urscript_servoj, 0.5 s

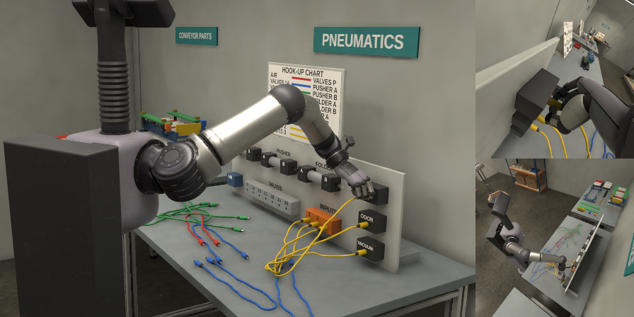R joints 128 31 18 74 99 77 -28, 557 -404 1047, 32 -20 -93, -52 -86 0, 1, tips 12 30 89, 15 51 92, 5 37 53, -8 36 48. Torso joints 825. Base. Camera -835 -832 1488, 84 50 -23, 51 -86 1
servoj([2.2297, 0.5417, 0.3137, 1.2923, 1.7229, 1.3363, -0.4824])
rq_move(251)
set_thumb([0.012, 0.030, 0.089])
set_index([0.015, 0.051, 0.092])
set_middle([0.005, 0.037, 0.053])
set_ring([-0.008, 0.036, 0.048])
set_torso([0.825])
set_base([0.000, 0.000, 0.0000])

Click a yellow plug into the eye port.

servoj([2.2258, 0.5365, 0.3195, 1.2822, 1.7213, 1.3311, -0.4905])
rq_move(255)
set_thumb([0.012, 0.029, 0.089])
set_index([0.015, 0.050, 0.092])
set_middle([0.005, 0.037, 0.054])
set_ring([-0.008, 0.035, 0.048])
set_base([0.000, 0.000, 0.0010])
